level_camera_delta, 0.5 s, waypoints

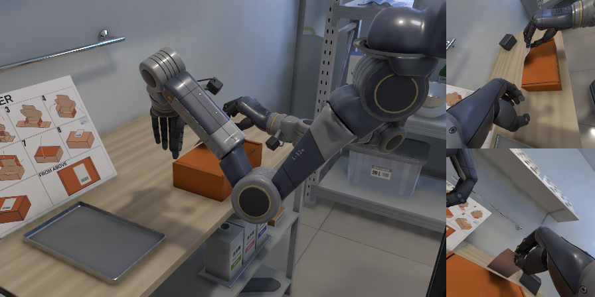R 11 451 1116, -73 52 44, -44 -85 28, 0, tips 15 39 123, 22 50 125, 5 51 125, -12 49 121, -28 49 109. L -99 445 924, 1 100 -8, 4 -8 -100, 30, tips 15 -25 124, 21 -69 125, 4 -70 125, -12 -70 122, -28 -72 109. Base. Camera 1372, 1 43 90, 100 -2 0

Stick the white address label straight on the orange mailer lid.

R517530491499502499500t500505498i499496498m500497498l500500500 L530515583503517500501t500500500i500500500m500500500r500499500l500500500 B500500500
